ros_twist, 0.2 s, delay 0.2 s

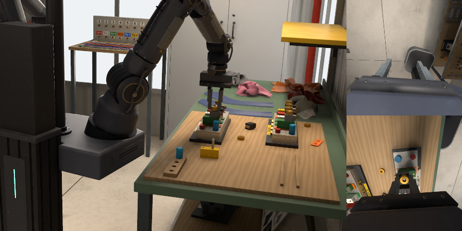R 377 -371 128, 0 0 -100, -24 97 0, 24. L 336 359 168, 0 1 -100, 18 -98 -1, 70. Base. Camera -1213 -973 562, 87 42 -27, 44 -90 4

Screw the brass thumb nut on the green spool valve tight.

right_twist: {linear: {x: 0.000, y: 0.000, z: 0.000}, angular: {x: 0.00, y: 0.00, z: 0.00}}
right_gripper: {position: 0.039}
left_twist: {linear: {x: 0.001, y: 0.002, z: -0.001}, angular: {x: 0.00, y: 0.00, z: 0.00}}
left_gripper: {position: 0.070}
cmd_vel: {linear: {x: 0.000, y: 0.000}, angular: {z: 0.00}}
